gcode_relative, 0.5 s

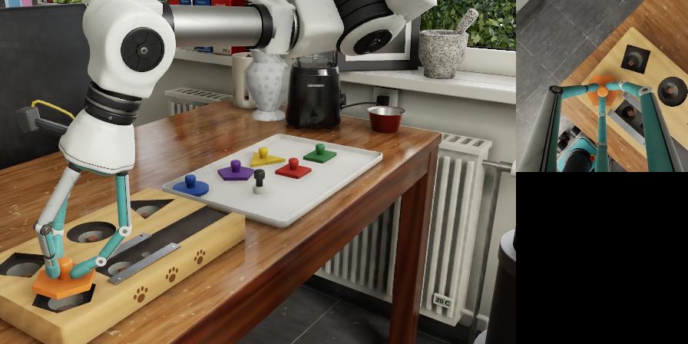R 505 247 81, 26 26 -93, 26 -95 -19, 15, tips 0 -13 199, 13 8 199, -13 8 199. Base. Camera -46 581 430, 56 -75 -35, -80 -60 0

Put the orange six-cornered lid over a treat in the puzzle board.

G91 G1 X0.4 Y0.0 Z-2.6 A-0.1 B0.0 C0.1 S0.6
